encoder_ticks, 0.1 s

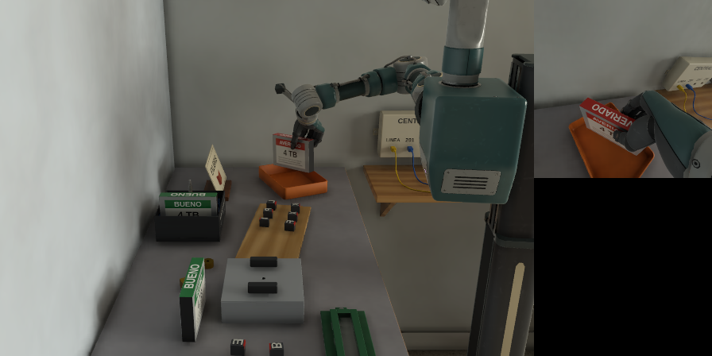R joints 60 88 -71 115 45 -100 153, 421 -519 139, 38 -20 -91, -46 -89 0, 20, tips 15 29 124, 20 64 126, 3 63 125, -12 61 122, -28 59 109. Torso joints 654. Base. Camera 273 1168 690, 13 -92 -37, -99 -14 -1
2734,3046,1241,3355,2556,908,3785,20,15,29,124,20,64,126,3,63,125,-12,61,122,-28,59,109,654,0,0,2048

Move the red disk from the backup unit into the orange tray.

2708,3034,1223,3362,2516,919,3832,5,15,63,110,20,44,119,5,54,122,-12,55,120,-27,58,109,654,0,0,2048
